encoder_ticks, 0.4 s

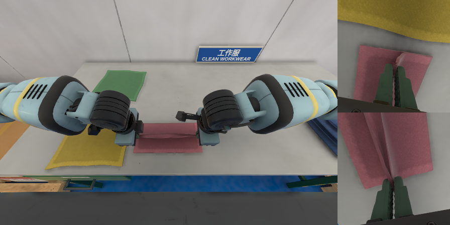R joints 119 36 -97 130 -107 86 5, 408 -118 861, 21 0 -98, 98 -1 21, 5. L joints 118 38 -96 131 72 -86 5, 407 126 860, 21 -1 -98, 98 1 21, 5. Torso joints 371. Base. Head 0 52. Camera 202 0 1265, 62 0 -79, 0 -100 0
3404,2460,946,3528,831,3026,2109,5,3395,2483,952,3539,2872,1073,2101,5,371,0,0,2048,2048,2640

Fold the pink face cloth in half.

3371,2457,914,3567,747,3026,2162,0,3361,2481,921,3577,2786,1073,2152,3,371,0,0,2048,2048,2640
